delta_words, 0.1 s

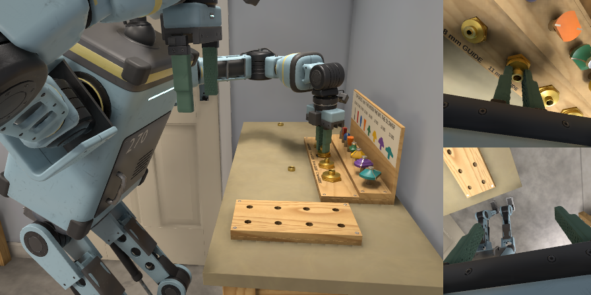R -35 95 502, 1 100 -1, -25 -1 -97, 110. L 286 350 961, 2 100 3, 40 2 -92, 16. Base. Camera 396, -1 33 94, 100 4 0

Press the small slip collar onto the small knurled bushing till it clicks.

R near 1 L left 2 down 2 near 2 tipnear 1 close 16 B500500500
